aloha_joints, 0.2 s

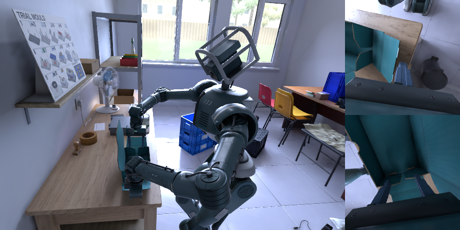R joints 77 35 -88 98 -101 86 -27, 460 -127 80, 0 1 -100, 100 1 0, 64. L joints 74 62 -93 105 93 -61 44, 433 230 57, 3 -34 -94, -6 94 -34, 0. Torso joints 357. Base. Camera 370 893 703, -10 -92 -38, -99 9 6
[1.298, 1.080, -1.618, 1.839, 1.616, -1.069, 0.765, 0.00, 1.336, 0.603, -1.532, 1.710, -1.771, 1.495, -0.467, 0.59, 0.357, 0.000, 0.000, 0.000]

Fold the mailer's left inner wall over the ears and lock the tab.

[1.319, 1.049, -1.605, 1.855, 1.610, -1.095, 0.818, 0.00, 1.330, 0.601, -1.538, 1.708, -1.774, 1.494, -0.465, 0.56, 0.357, 0.000, 0.000, 0.000]
